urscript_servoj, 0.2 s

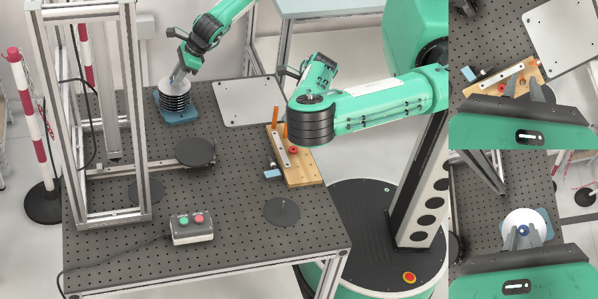R joints 79 25 -89 79 -121 62 48, 772 -93 112, 49 11 -87, 22 -98 0, 25. L joints 93 28 -113 133 56 -71 -90, 422 48 110, 31 -14 -94, -40 -92 0, 28. Torso joints 641. Base. Camera 651 1314 1231, -2 -70 -71, -100 -1 4
servoj([1.3710, 0.4376, -1.5582, 1.3710, -2.1184, 1.0828, 0.8368]) # right
rq_move(198) # right
servoj([1.6263, 0.4822, -1.9729, 2.3159, 0.9731, -1.2404, -1.5715]) # left
rq_move(191) # left
set_torso([0.641])
set_base([0.000, 0.000, 0.0000])

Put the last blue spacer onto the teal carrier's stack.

servoj([1.3674, 0.4345, -1.5591, 1.3673, -2.1248, 1.0827, 0.8470]) # right
rq_move(213) # right
servoj([1.6249, 0.4812, -1.9737, 2.3147, 0.9709, -1.2403, -1.5708]) # left
